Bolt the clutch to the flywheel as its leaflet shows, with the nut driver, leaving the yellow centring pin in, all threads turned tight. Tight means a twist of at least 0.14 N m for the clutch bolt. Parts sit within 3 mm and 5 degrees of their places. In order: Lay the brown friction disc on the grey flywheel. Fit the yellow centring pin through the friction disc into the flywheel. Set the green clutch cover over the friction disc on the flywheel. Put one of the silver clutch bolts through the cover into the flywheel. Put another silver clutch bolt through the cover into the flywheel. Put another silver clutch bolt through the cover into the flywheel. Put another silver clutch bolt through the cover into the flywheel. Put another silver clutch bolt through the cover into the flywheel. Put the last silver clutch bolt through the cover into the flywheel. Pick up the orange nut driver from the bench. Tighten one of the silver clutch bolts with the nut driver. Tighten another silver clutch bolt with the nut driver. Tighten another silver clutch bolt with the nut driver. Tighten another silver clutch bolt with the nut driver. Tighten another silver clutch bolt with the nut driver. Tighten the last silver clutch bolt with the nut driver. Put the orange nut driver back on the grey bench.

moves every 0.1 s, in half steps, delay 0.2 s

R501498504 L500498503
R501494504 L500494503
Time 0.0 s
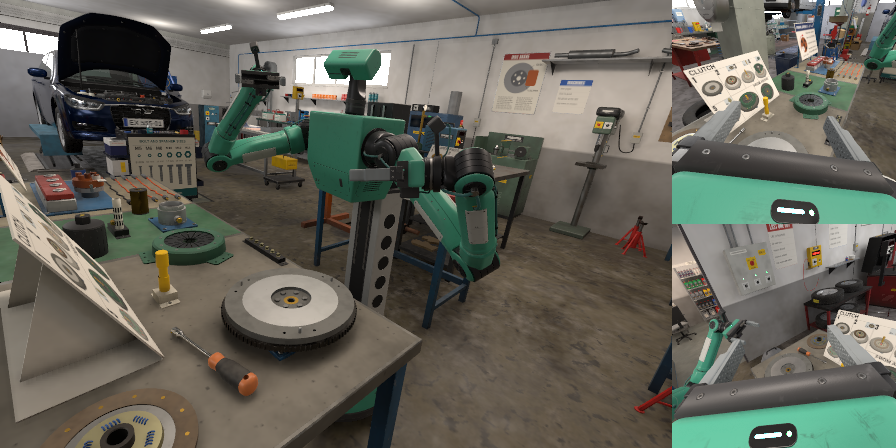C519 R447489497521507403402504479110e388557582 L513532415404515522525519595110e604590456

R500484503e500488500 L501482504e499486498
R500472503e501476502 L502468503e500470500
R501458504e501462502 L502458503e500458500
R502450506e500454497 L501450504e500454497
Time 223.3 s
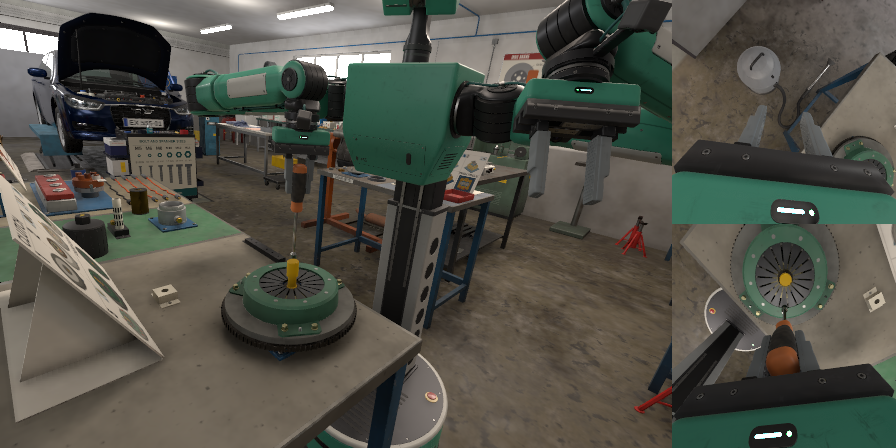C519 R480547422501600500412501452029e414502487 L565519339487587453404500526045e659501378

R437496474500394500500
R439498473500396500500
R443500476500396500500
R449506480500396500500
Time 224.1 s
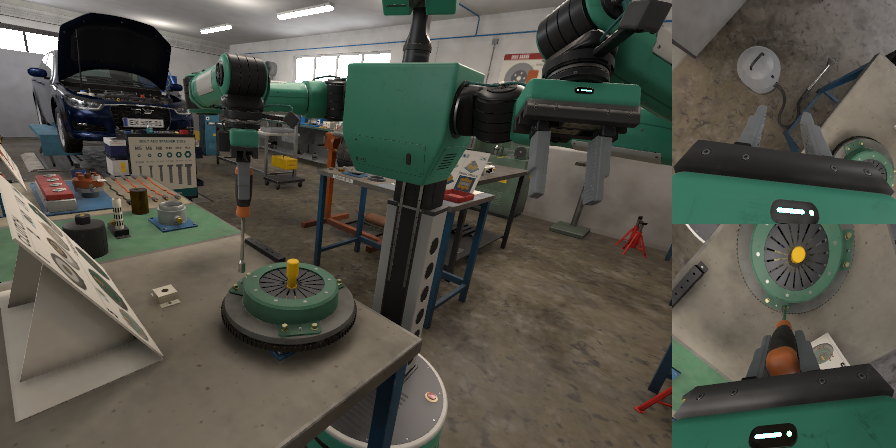C519 R456550411501600501549500413029e412502491 L565519339487587453404500526045e659501378

R499512503498468501500
R502508504
R500506504
R500504504
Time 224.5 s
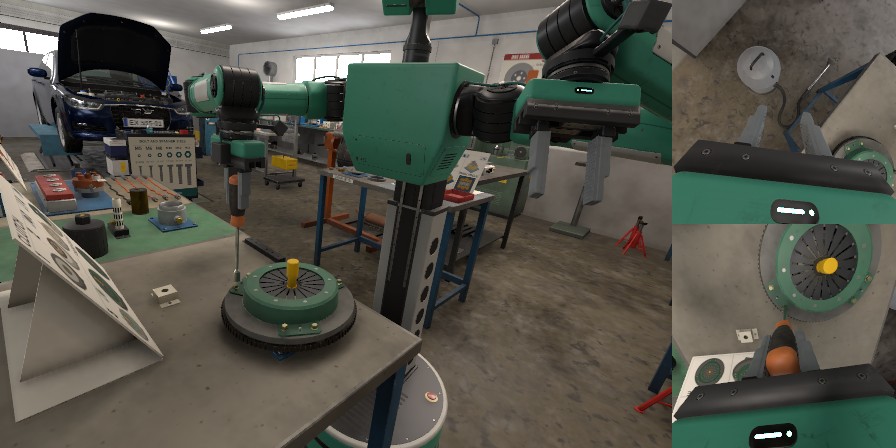C519 R455554410500600500577500436029e412503492 L565519339487587453404500526045e659501378

hold
hold
hold
hold
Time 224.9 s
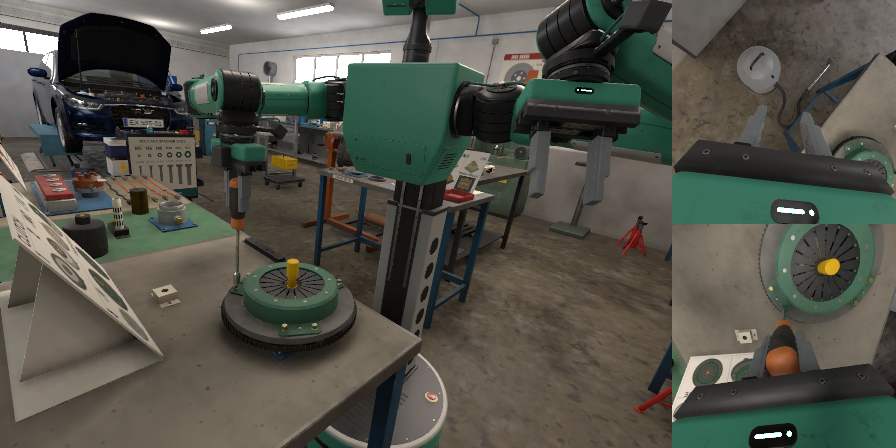C519 R455555410500600500577500436029e412504492 L565519339487587453404500526045e659501378

R499498503
R500498500
hold
hold
R500498504
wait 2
R497502503
R495504503
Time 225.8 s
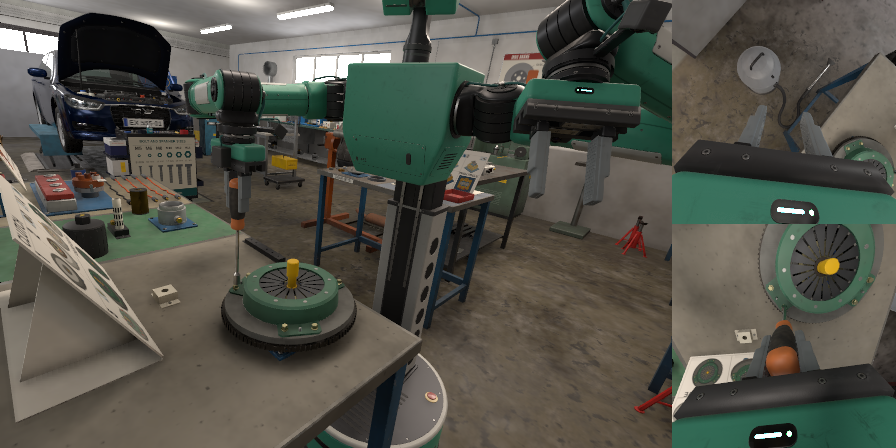C519 R455555410500600500577500436029e412504492 L565519339487587453404500526045e659501378

R496508502
R499510503
hold
hold
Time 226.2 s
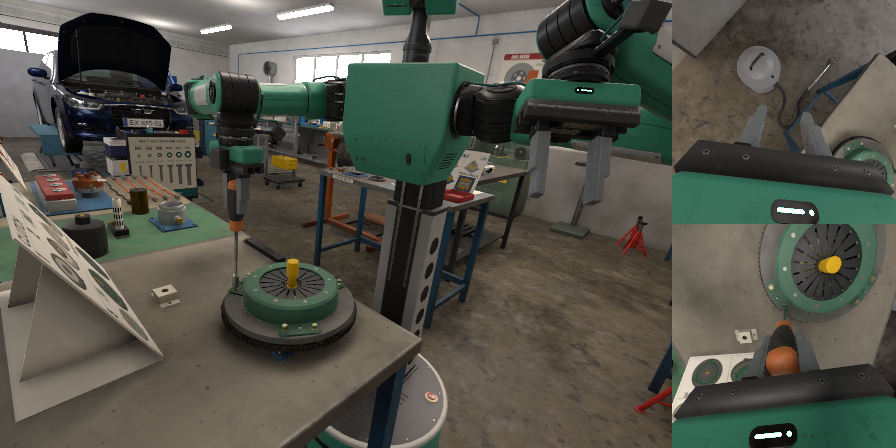C519 R454557410500600501577500436029e412505492 L565519339487587453404500526045e659501378

hold
R501498502500542500500
R503498501500586500500e501498497
R503498501500604500500
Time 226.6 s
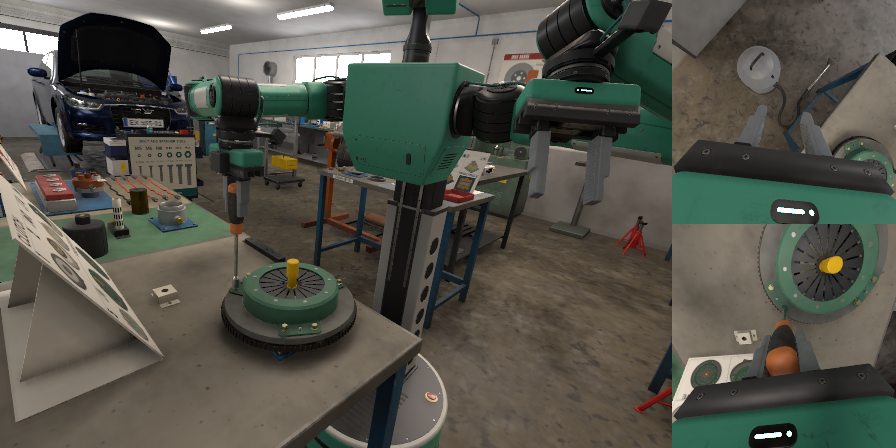C519 R454558410500600501574500433029e412505492 L565519339487587453404500526045e659501378

R503498501498604501500
R502498499498604501500
R500498500497604499500
R500498500497604499500
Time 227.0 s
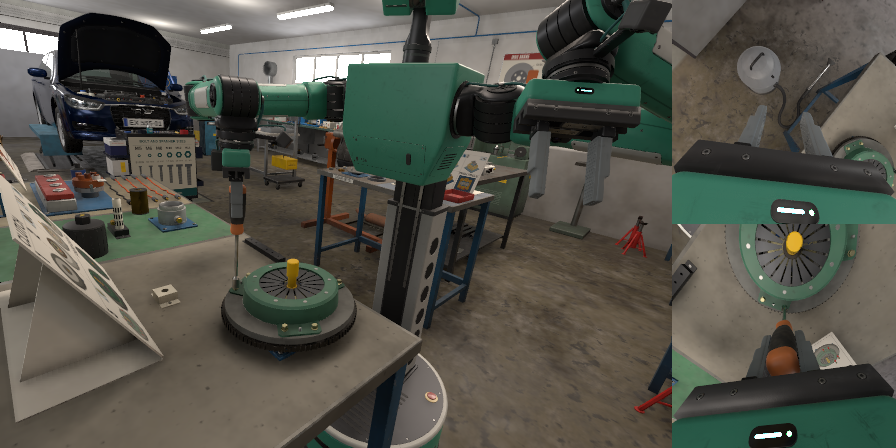C519 R455558409500600501497501400029e412505491 L565519339487587453404500526045e659501378

R500498500498604501500
R499498498498604501500
R497498499497604499500
R497498499497604499500
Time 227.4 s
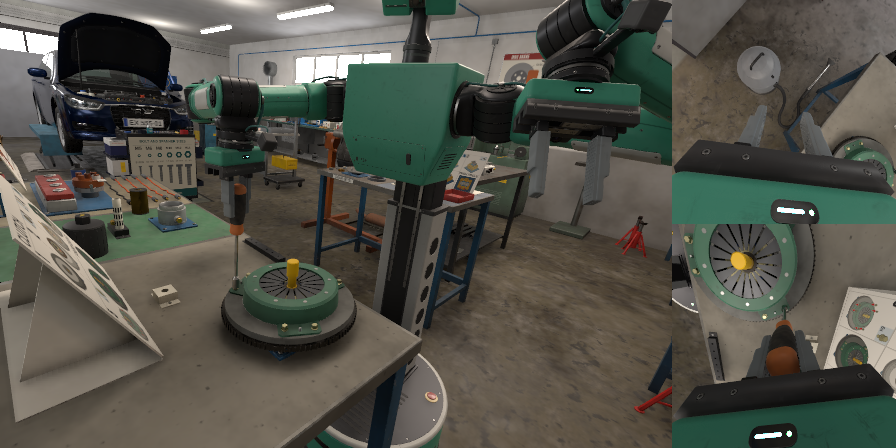C519 R455558409500600500434500425029e413507491 L565519339487587453404500526045e659501378

R498498501498604501500
R496498502498606501500
R496498502498604501500
R496498502498604501500
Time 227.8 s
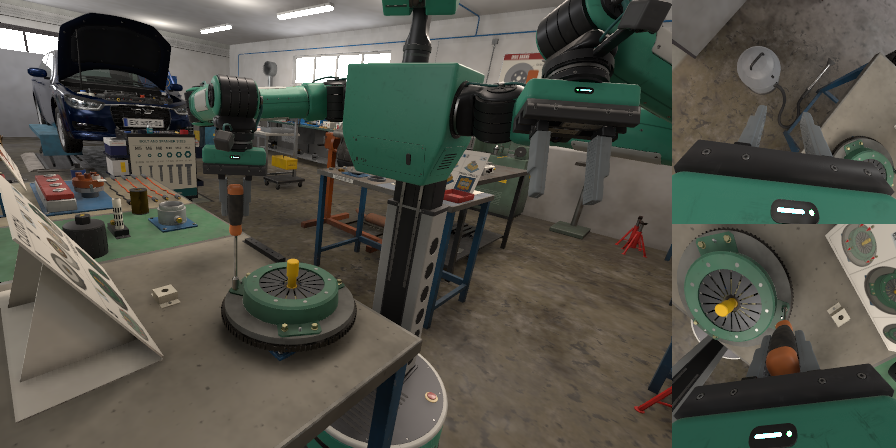C519 R454558408500600500400500494029e413509491 L565519339487587453404500526045e659501378

R497498503496604502500
R495498504496604502500
R495498504498604501500
R495498504498604501500
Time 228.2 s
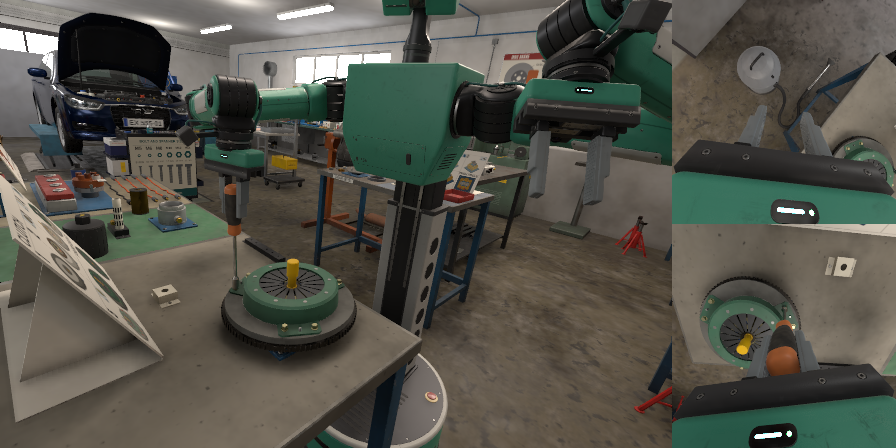C519 R454558409500600500425500567029e413512491 L565519339487587453404500526045e659501378

R498498505498604501500
R498498505498606501500
R499498507499604503500
R501498506499604503500
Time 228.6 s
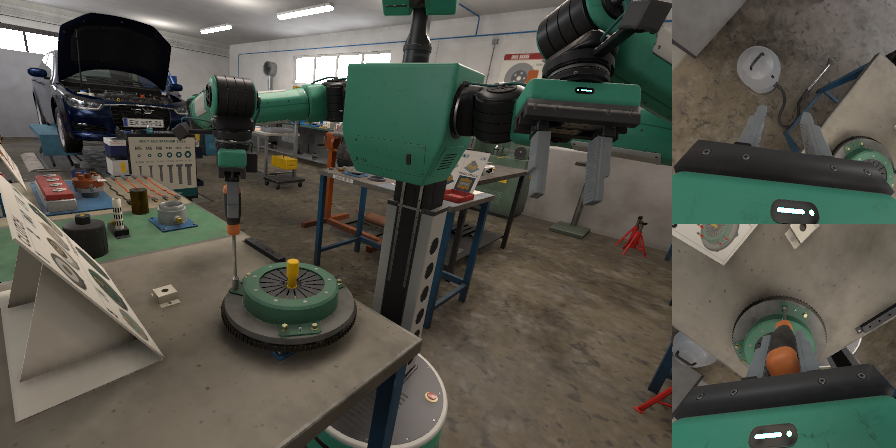C519 R453558409500600500495500600029e413514492 L565519339487587453404500526045e659501378

R501498506499598503500
R500494504498560501500
R497490503500522500500
R499486503
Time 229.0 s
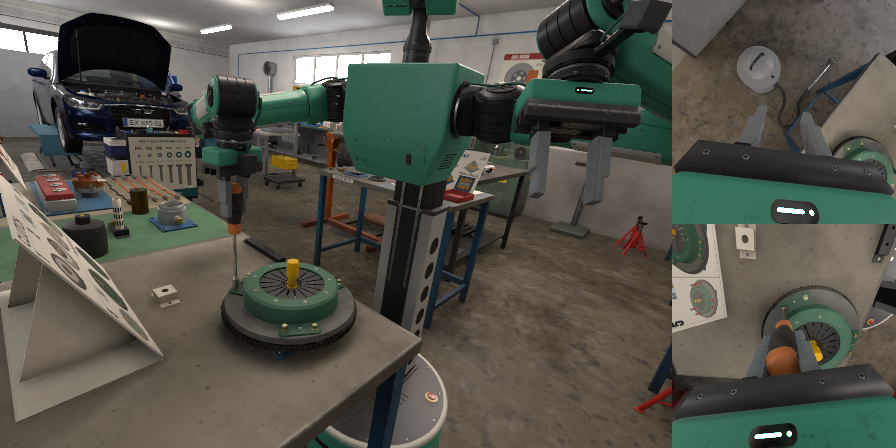C519 R453558410500600500562500578029e414517492 L565519339487587453404500526045e659501378

R500486504499492503500
R501490502498456501500
R500494500500418500500
R500498500500400500500
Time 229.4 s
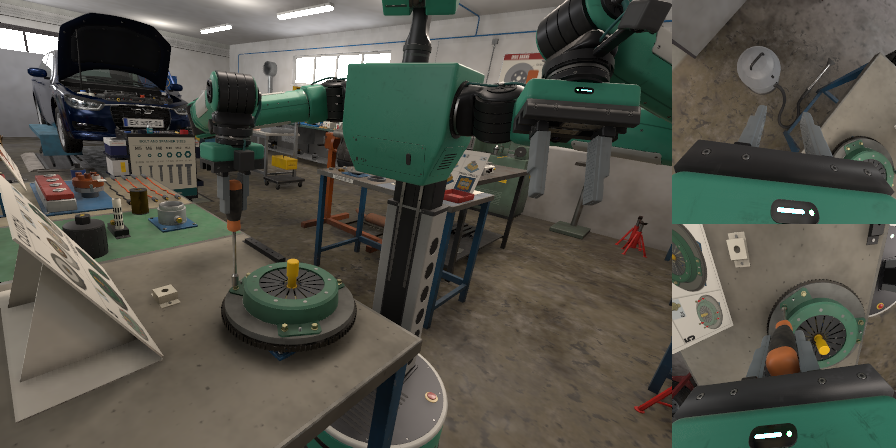C519 R453556410499600500560500580029e414515492 L565519339487587453404500527045e659501378

R500498500500396500500
R500498500500396500500
R500496500500396500500
R503498501500396500500
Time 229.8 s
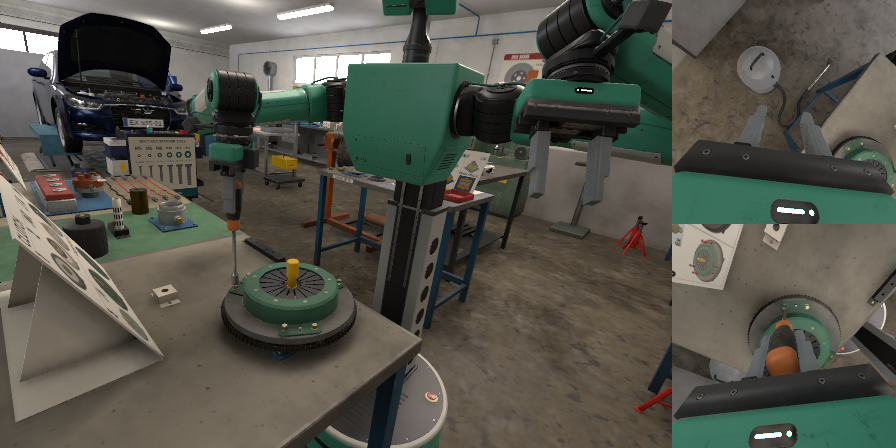C519 R453556409500600500490500600029e413513491 L565519339487587453404500526045e659501378

R503498501500396500500
R503498501500396500500
R503496501500396500500
R503498503500396500500
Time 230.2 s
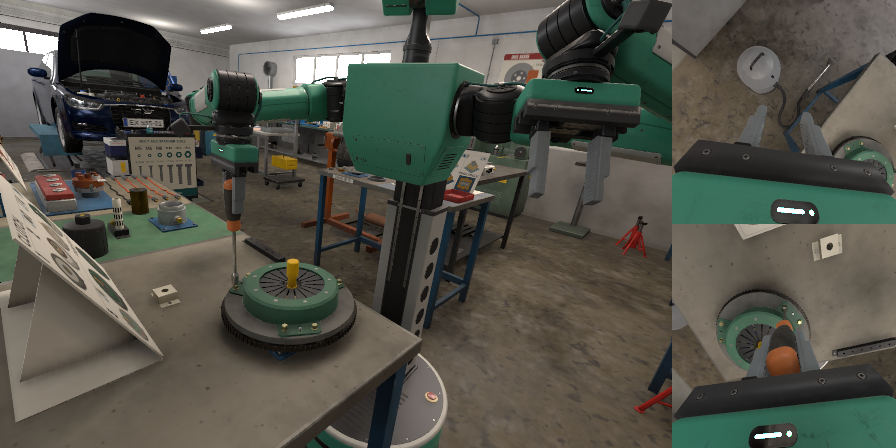C519 R453556408500600500423500563029e413510491 L565519339487587453404500526045e659501378

R503498503500398500500
R503498505500396500500
R503496505500396500500
R503498505500396500500
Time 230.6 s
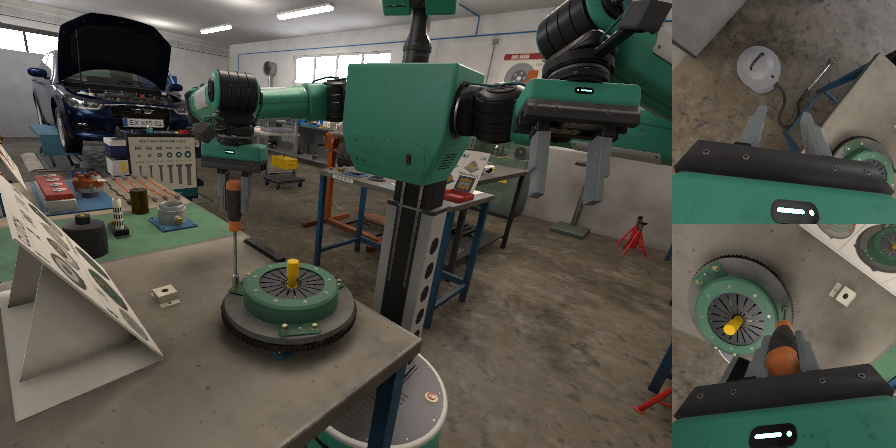C519 R454556408500600499402500481029e413509491 L565519339487587453404500526045e659501378

R503498505500396500500
R503498505502396499500
R501496506502396499500
R501496506500396500500
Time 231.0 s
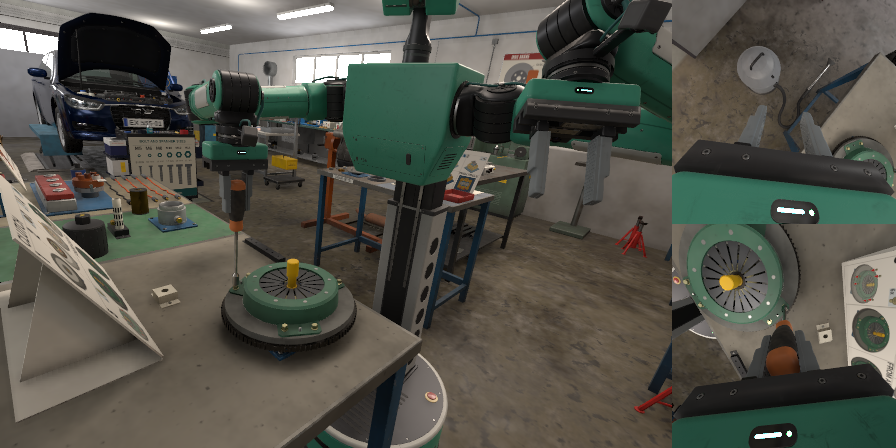C519 R455556409501600500444500417029e412507491 L565519339487587453404500526045e659501378

R499498507500398500500
R499498507500396500500
R499498507500396500500
R498498505500396500500
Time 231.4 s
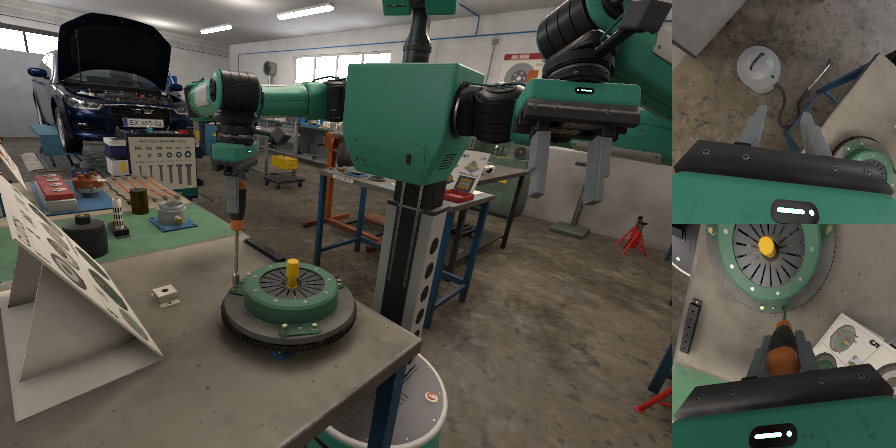C519 R455555410501600500519500402029e412505491 L565519339487587453404500526045e659501378

R498498505500396500500
R497496503500396500500
R495496504501400502500
R495498504501418502500
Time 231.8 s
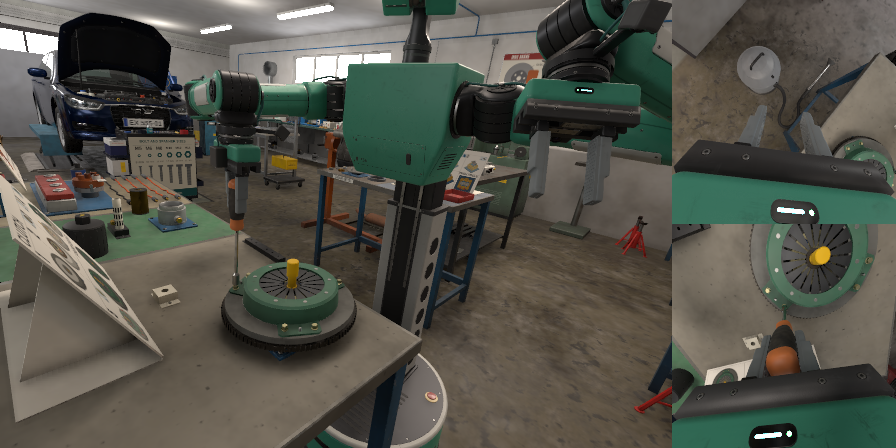C519 R454556410501600500577500436029e412504492 L565519339487587453404500526045e659501378

R498500505500440500500
R499502503500466500500
R499504503
R499508503
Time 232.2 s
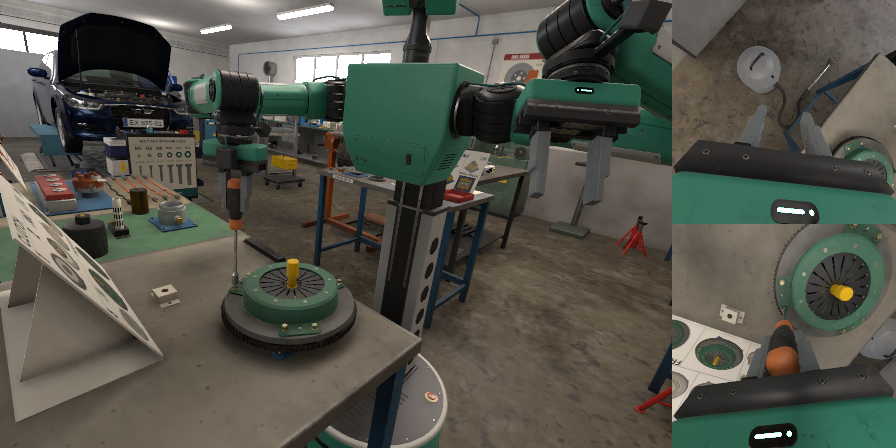C519 R454556410500600500599500486029e412504492 L565519339487587453404500526045e659501378

R502510504
hold
R499500503
hold
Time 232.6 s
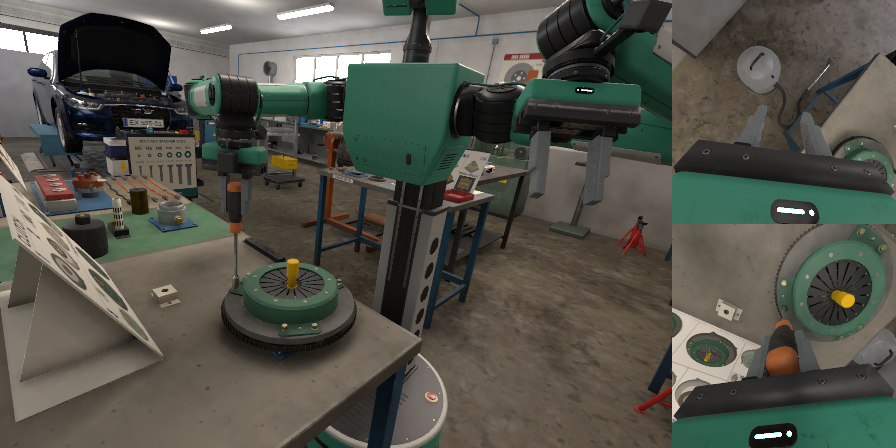C519 R454558410500600501599500488029e412505492 L565519339487587453404500526045e659501378

hold
R502498504500546500500
R503498503500590500500e501496497
R503498503500606500500
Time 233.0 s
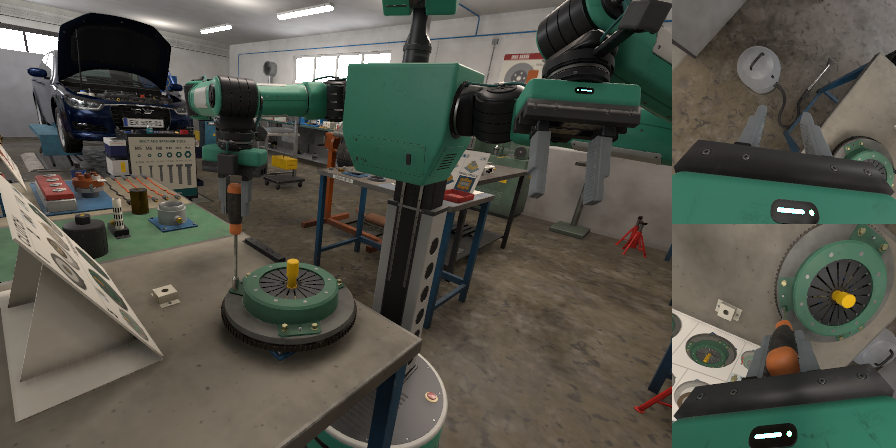C519 R454558410500600501599500483029e412505492 L565519339487587453404500526045e659501378

R503498503500608500500
R503498503498608501500
R503498501500608500500
R502498499499608498500
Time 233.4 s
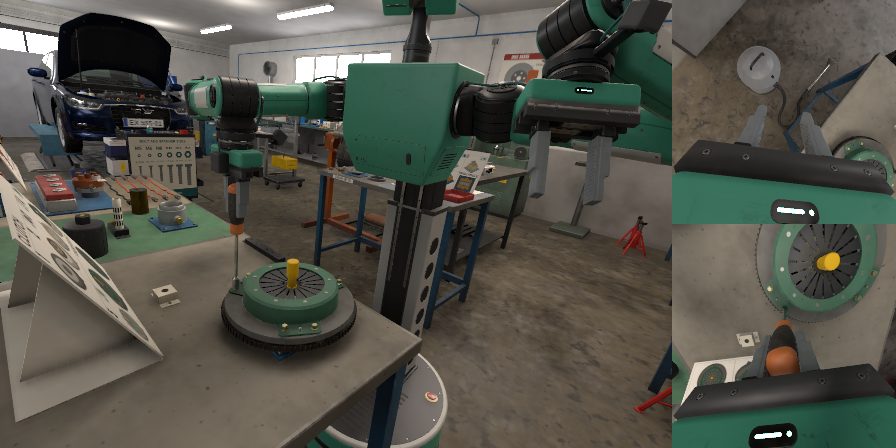C519 R455558410500600501557500418029e412505492 L565520339487587453404500526045e659501378

R502498499499610498500
R502498499498606501500
R502498499498606501500
R500498500497608499500
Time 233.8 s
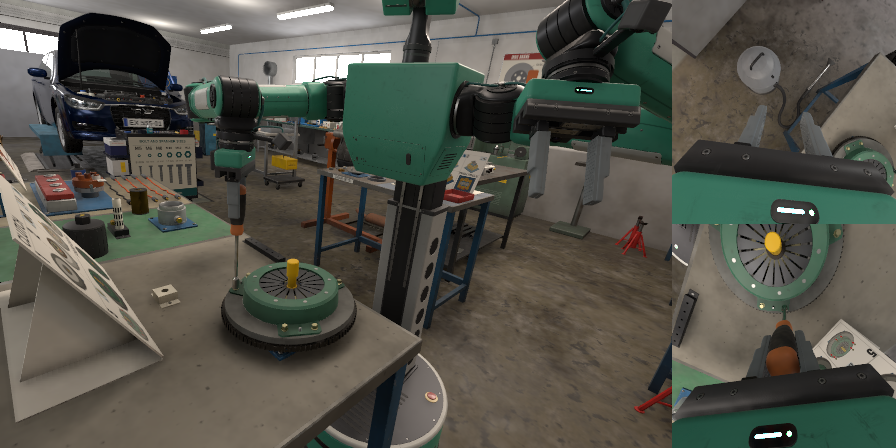C519 R455558409500600501479501402029e412507491 L565519339487587453404500526045e659501378

R497498499497608499500
R497498499497610499500
R497498499497608499500
R498498501497608499500
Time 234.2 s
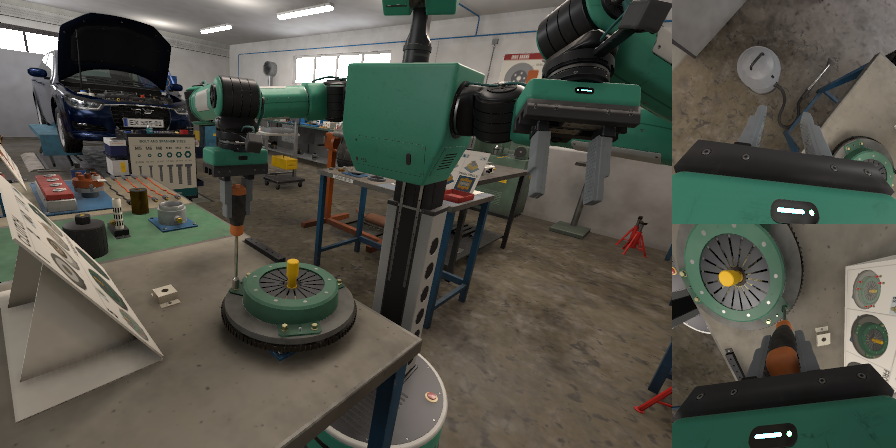C519 R455558409500600500415500448029e413509491 L565519339487587453404500526045e659501378

R496498502497608499500
R496498502498608501500
R496498502498608501500
R497498503496608502500
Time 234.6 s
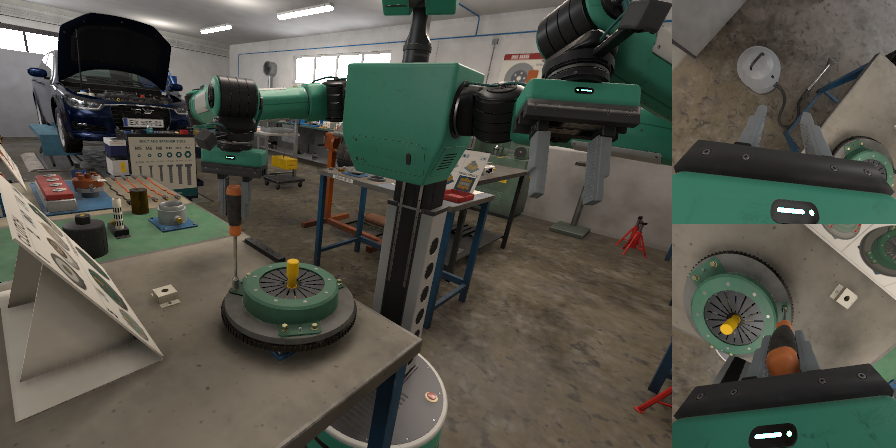C519 R454558408500600500404500527029e413511491 L565519339487587453404500527045e659501378

R495498504496608502500
R496498506496608502500
R496498506498608501500
R498498505498608501500
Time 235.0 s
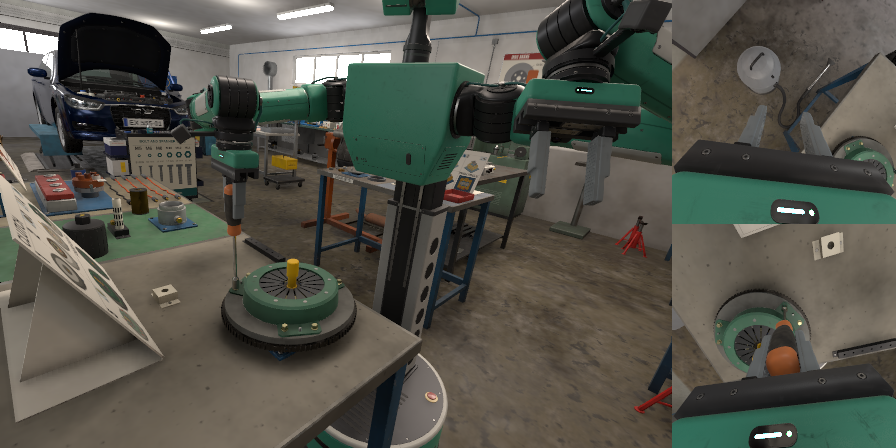C519 R453558409500600500462500593029e413514491 L565519339487587453404500526045e659501378

R498498505498608501500
R499498507498608501500
R501496506498600501500
R500494504498562501500
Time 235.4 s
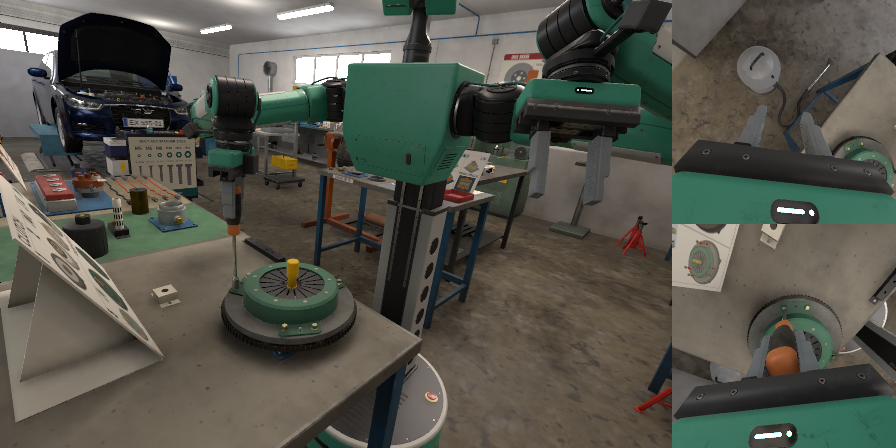C519 R453558410500600500542500591029e414517492 L565519339487587453404500526045e659501378

R499490503
R499486503
R499486503499494503500
R499490503501458502500
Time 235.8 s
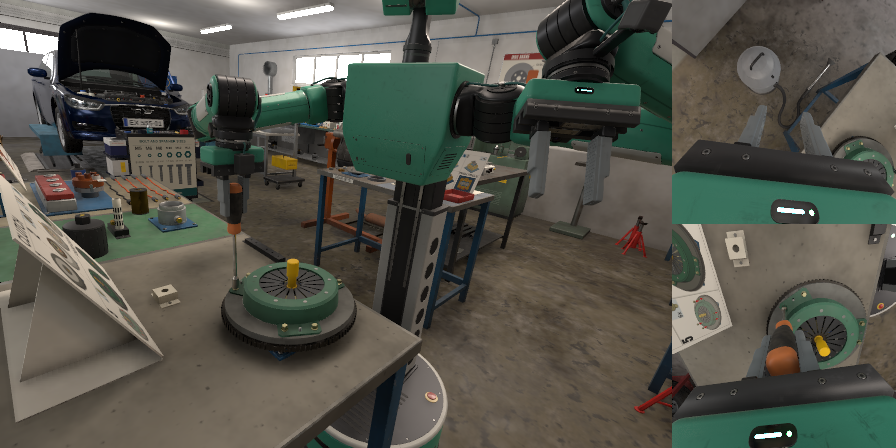C519 R453557410500600500565500576029e414518492 L565519339487587453404500526045e659501378

R501496502502418499500
R500498500500400500500
R499498498500396500500
R502496499500394500500
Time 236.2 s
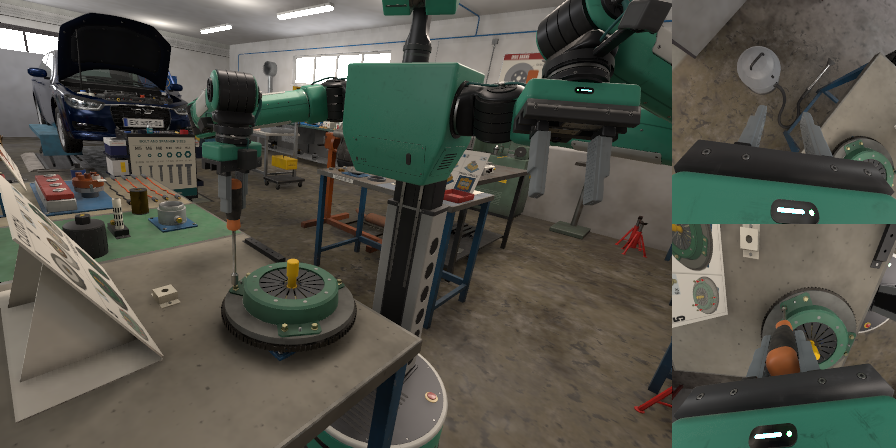C519 R453556409499600501529500596029e414515491 L565519339487587453404500526045e659501378

R503498501500396500500
R503498501500396500500
R502496499500396500500
R503498501500398500500
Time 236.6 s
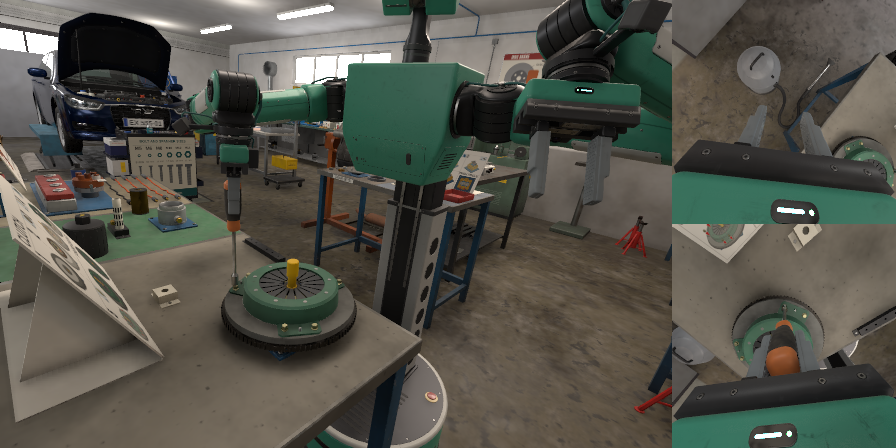C519 R453556409499600500444500583029e413512491 L565519339487587453404500526045e659501378

R503498503500396500500
R503496503500396500500
R503496503502396499500
R504498505502396499500
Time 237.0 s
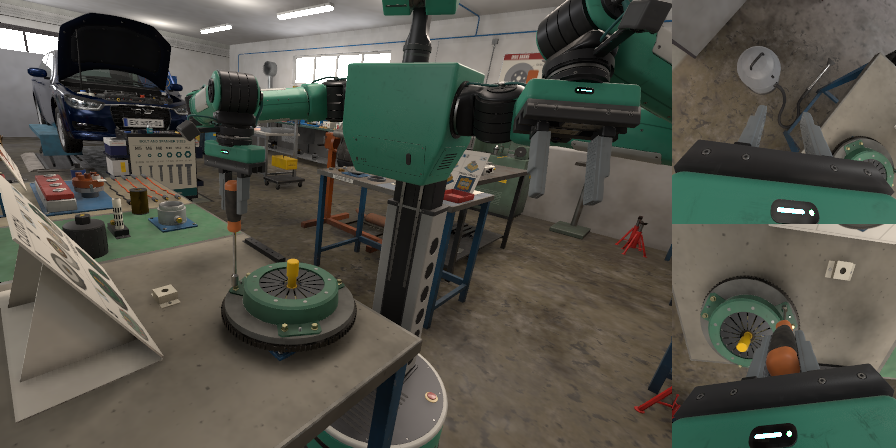C519 R454556408500600499404500529029e413510491 L565519339487587453404500526045e659501378

R503498505500396500500
R503498505500398500500
R503498505500396500500
R503498505502396499500
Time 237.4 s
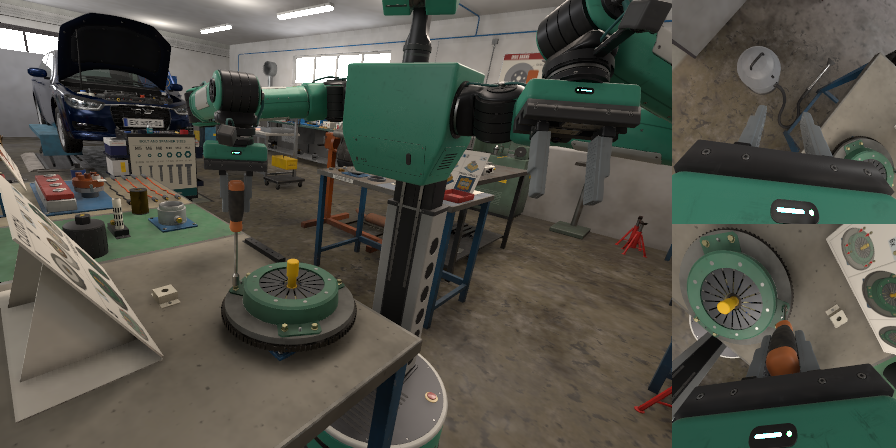C519 R455556408500600500412500453029e413508491 L565520339487587453404500526045e659501378

R501496506502396499500
R501496506500396500500
R499498507500396500500
R500498509502394499500
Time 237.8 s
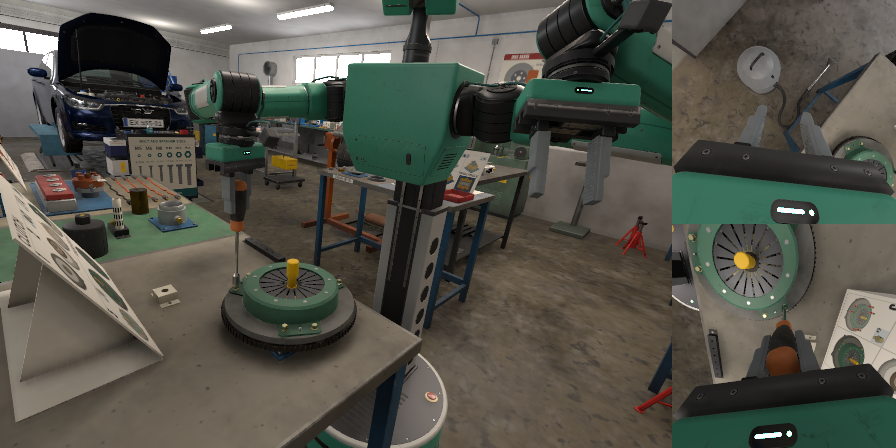C519 R455556409500600500470500405029e412506491 L565519339487587453404500526045e659501378

R499498507502396499500
R496498506500396500500
R496498506500396500500
R496496506500396500500
